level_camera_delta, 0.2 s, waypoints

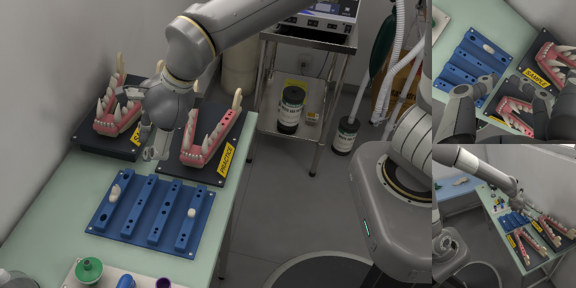R -112 618 633, -36 93 6, -28 -16 95, 21, tips 0 -23 176, 30 125 157, 0 21 178, -30 124 158. Base. Camera 746, 3 70 72, 100 -5 0

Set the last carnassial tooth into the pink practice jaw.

R451513460522419483500t500500500i500500500m500499500r500500500 B500500500
